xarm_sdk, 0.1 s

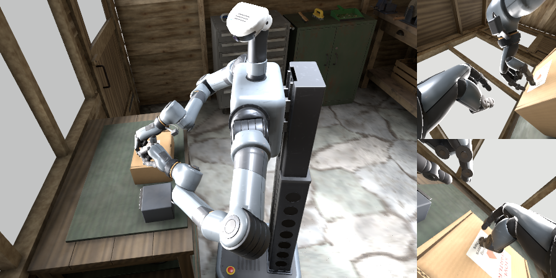R 499 23 126, 24 9 -97, 91 34 26, 8, tips 17 30 123, 25 64 125, 6 44 75, -13 41 66. L 451 134 197, 84 -21 -50, -35 48 -80, 7, tips 17 -30 124, 25 -63 125, 6 -44 75, -13 -41 67. Base. Camera 73 878 893, 14 -77 -62, -99 -12 -7
right.set_servo_cartesian([499.4, 22.5, 126.1, 165.1, -0.1, 110.5])
right.set_gripper_position(67)
right.move_thumb(17.2, 30.0, 122.9)
right.move_index(25.1, 64.2, 124.9)
right.move_middle(5.6, 43.8, 74.8)
right.move_ring(-13.2, 40.7, 66.3)
left.set_servo_cartesian([450.6, 133.7, 197.3, -121.8, 19.0, -115.8])
left.set_gripper_position(65)
left.move_thumb(16.7, -29.7, 123.6)
left.move_index(25.0, -63.3, 125.2)
left.move_middle(5.6, -43.8, 74.8)
left.move_ring(-13.1, -40.5, 66.7)
base.move(0.0, 0.0, 0.0)

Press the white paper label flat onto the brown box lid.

right.set_servo_cartesian([501.3, 22.5, 119.3, 165.3, 0.0, 110.5])
right.set_gripper_position(83)
right.move_thumb(17.0, 28.9, 123.5)
right.move_index(24.6, 63.8, 125.0)
right.move_middle(5.6, 43.8, 74.7)
right.move_ring(-13.2, 40.7, 66.4)
left.set_servo_cartesian([452.1, 134.5, 196.3, -121.9, 18.9, -115.8])
left.set_gripper_position(66)
left.move_thumb(16.5, -29.2, 123.6)
left.move_index(24.9, -63.8, 125.2)
left.move_middle(5.6, -43.8, 74.3)
left.move_ring(-13.2, -40.4, 66.4)
base.move(0.1, 0.0, 0.0)
